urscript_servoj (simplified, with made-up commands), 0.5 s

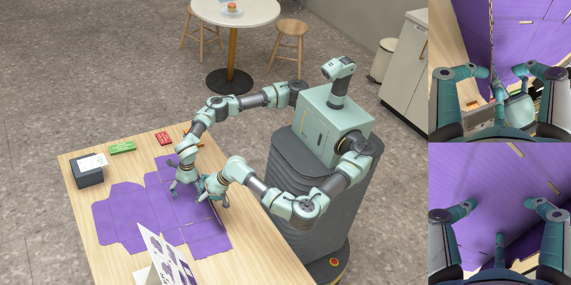R joints 86 14 -87 60 -129 110 10, 617 -94 817, -1 0 -100, -100 -1 1, 91, tips 0 -52 146, 48 28 147, -45 26 146. L joints 86 24 -84 96 -129 80 79, 588 0 875, 35 -37 -86, 86 50 13, 46, tips 0 33 133, 23 -15 131, -28 -17 133. Torso joints 255. Base. Camera 1067 969 2127, -35 -66 -67, -90 44 4
right: servoj([1.5069, 0.2386, -1.5228, 1.0434, -2.2551, 1.9125, 0.1803])
right: rq_move(92)
right: set_thumb([0.000, -0.052, 0.146])
right: set_index([0.048, 0.028, 0.147])
right: set_middle([-0.045, 0.026, 0.146])
left: servoj([1.4979, 0.4224, -1.4596, 1.6703, -2.2540, 1.3889, 1.3777])
left: rq_move(172)
left: set_thumb([0.000, 0.033, 0.133])
left: set_index([0.023, -0.015, 0.131])
left: set_middle([-0.028, -0.017, 0.133])
set_torso([0.255])
set_base([0.000, 0.000, 0.0000])

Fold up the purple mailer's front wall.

right: servoj([1.4852, 0.2522, -1.5160, 1.0634, -2.2632, 1.8916, 0.2053])
right: rq_move(120)
right: set_index([0.046, 0.034, 0.148])
right: set_middle([-0.038, 0.023, 0.147])
left: servoj([1.5201, 0.4962, -1.4526, 1.9414, -2.3265, 1.4678, 1.5402])
left: rq_move(164)
left: set_thumb([0.000, 0.033, 0.134])
left: set_index([0.031, -0.014, 0.134])
left: set_middle([-0.029, -0.017, 0.133])
set_base([0.000, 0.000, 0.0001])
